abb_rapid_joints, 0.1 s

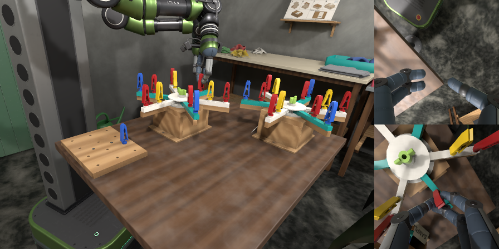R joints -52 30 60 -34 -100 -82, 452 176 151, -10 2 -99, -63 77 8, 0, tips 0 -8 142, 12 16 147, -12 -3 141. L joints 32 -12 106 -40 -91 -95, 303 441 106, 0 0 -100, -47 88 0, 37, tips 0 28 130, 12 -27 131, -12 -26 131. Torso joints 733. Base. Camera 770 -590 354, -40 82 -42, 89 46 5
T_ROB_R: MoveAbsJ [-52.0,30.4,60.1,-34.3,-100.2,-82.3], vmax, fine, tool0;
T_ROB_R: g_MoveTo 0.0;
T_ROB_R: Set_thumb [0.0,-8.3,142.5];
T_ROB_R: Set_index [11.5,15.7,147.0];
T_ROB_R: Set_middle [-11.5,-3.3,141.3];
T_ROB_L: MoveAbsJ [31.5,-12.5,106.4,-39.9,-90.6,-95.3], vmax, fine, tool0;
T_ROB_L: g_MoveTo 37.4;
T_ROB_L: Set_thumb [0.0,27.9,129.6];
T_ROB_L: Set_index [11.5,-26.9,130.9];
T_ROB_L: Set_middle [-11.5,-26.5,130.9];
Set_torso [732.9];
Set_base [0.0,0.0,0.0];

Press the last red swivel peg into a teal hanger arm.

T_ROB_R: MoveAbsJ [-52.2,29.9,60.8,-34.5,-100.4,-82.2], vmax, fine, tool0;
T_ROB_R: g_MoveTo 1.0;
T_ROB_R: Set_thumb [0.0,-9.5,141.9];
T_ROB_R: Set_index [11.5,17.7,147.0];
T_ROB_R: Set_middle [-11.5,-0.3,141.3];
T_ROB_L: MoveAbsJ [31.5,-12.6,106.6,-39.9,-90.7,-95.4], vmax, fine, tool0;
T_ROB_L: g_MoveTo 37.7;
T_ROB_L: Set_thumb [0.0,27.7,129.7];
T_ROB_L: Set_index [11.5,-27.2,130.8];
T_ROB_L: Set_middle [-11.5,-26.5,130.8];
Set_base [0.0,-0.1,0.0];
